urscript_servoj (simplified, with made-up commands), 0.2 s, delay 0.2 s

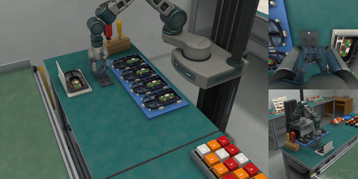R joints 70 -65 37 94 0 49 42, 544 -193 860, 1 0 -100, 68 -73 0, 6, tips 0 -13 157, 13 0 157, 0 13 157, -13 0 157. Torso joints 581. Base. Camera 936 941 1675, -37 -69 -62, -88 47 -1
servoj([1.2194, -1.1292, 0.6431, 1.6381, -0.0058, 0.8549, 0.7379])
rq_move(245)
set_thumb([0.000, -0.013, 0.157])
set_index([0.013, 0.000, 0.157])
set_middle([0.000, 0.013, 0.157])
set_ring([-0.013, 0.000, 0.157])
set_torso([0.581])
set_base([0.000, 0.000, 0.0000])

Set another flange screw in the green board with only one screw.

servoj([1.2984, -1.3144, 0.5359, 1.7926, -0.0049, 0.8111, 0.8433])
rq_move(255)
set_thumb([0.000, -0.012, 0.157])
set_index([0.011, 0.000, 0.157])
set_middle([0.000, 0.011, 0.156])
set_ring([-0.011, 0.000, 0.156])
